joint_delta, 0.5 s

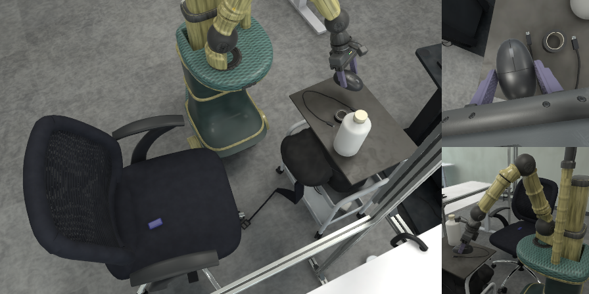R joints -67 19 -20 123 -17 15 39, 392 336 805, 40 18 -90, 43 -90 1, 62. Torso joints 460. Camera 976 -348 1813, -46 14 -88, 41 91 -7

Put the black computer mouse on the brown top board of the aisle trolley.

R471594489494507419534490
